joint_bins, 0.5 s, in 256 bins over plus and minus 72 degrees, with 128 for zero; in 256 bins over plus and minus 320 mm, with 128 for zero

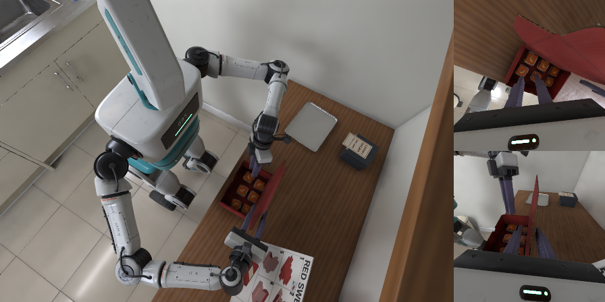R joints 58 44 -50 81 -56 74 -64, 516 -94 927, -4 91 -42, 100 1 -9, 35. L joints 81 32 -71 112 -95 91 -64, 426 47 899, 10 -25 -96, 61 -75 26, 29. Torso joints 278. Base. Camera 446 -281 1785, -16 36 -92, 87 50 4

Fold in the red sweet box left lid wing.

128 128 128 128 128 128 128 1 107 171 149 140 145 101 168 57 128 128 128 128
